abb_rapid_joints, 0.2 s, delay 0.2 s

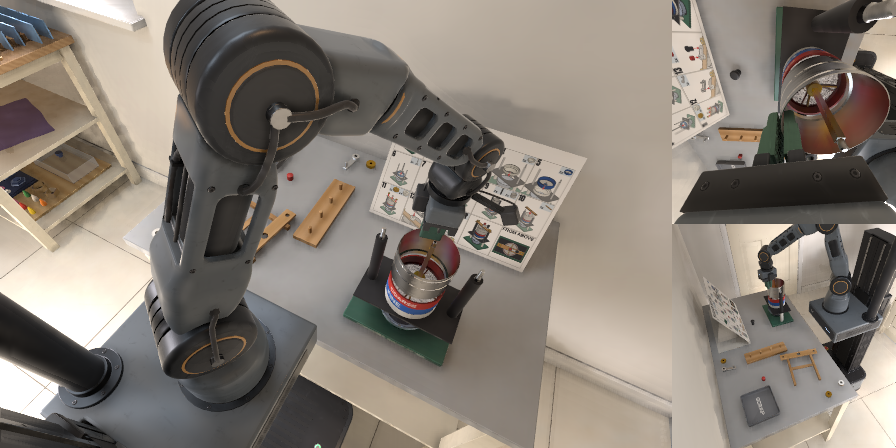R joints 34 14 113 0 53 43, 396 -222 250, 0 0 -100, -97 -23 0, 5. Torso joints 509. Base. Camera -36 -217 741, 57 25 -78, 45 -89 5
MoveAbsJ [33.5,13.8,112.7,0.1,53.5,43.0], vmax, fine, tool0;
g_MoveTo 5.2;
Set_torso [509.4];
Set_base [0.0,0.0,0.0];

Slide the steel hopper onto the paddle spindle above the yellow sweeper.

MoveAbsJ [33.4,14.8,112.9,-0.6,52.6,43.6], vmax, fine, tool0;
g_MoveTo 0.0;
